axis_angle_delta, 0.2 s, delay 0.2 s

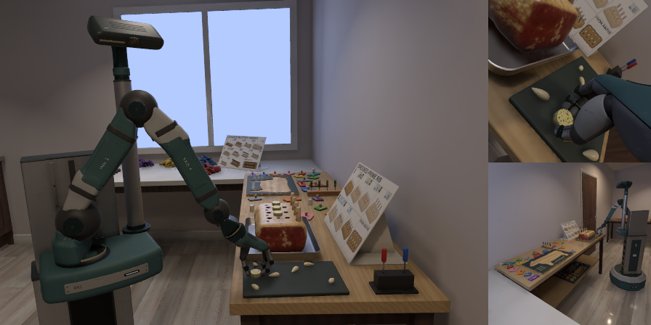R 213 461 28, 0 -1 -100, 34 94 -1, 28, tips 15 24 124, 24 67 125, 6 67 125. Base. Camera 1061 -60 559, -85 49 -19, 51 86 -3

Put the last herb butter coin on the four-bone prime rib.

position: 0.0 0.0 0.0; gripper: 1.0; thumb: 0.1 1.4 -0.4; index: -0.1 -0.7 -0.1; middle: 0.0 -0.7 -0.2
base: 0.0 0.0 0.0
